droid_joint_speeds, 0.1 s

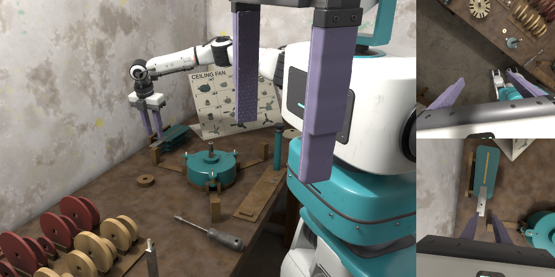R joints 101 79 -115 62 -90 84 -62, 363 -687 113, -13 -12 -98, -70 71 1, 39. L joints -18 140 53 91 -40 107 -139, 362 251 493, 0 0 -100, 0 -100 0, 128. Torso joints 374. Base. Camera 509 522 626, -26 -87 -41, -95 30 -3

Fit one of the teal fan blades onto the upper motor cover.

[-0.09, -0.14, -0.30, -0.53, 0.32, -0.27, -0.38, 0.69, 0.01, 0.01, 0.01, -0.01, 0.01, 0.02, 0.00, 0.00, -0.007, 0.000, 0.000, 0.00]
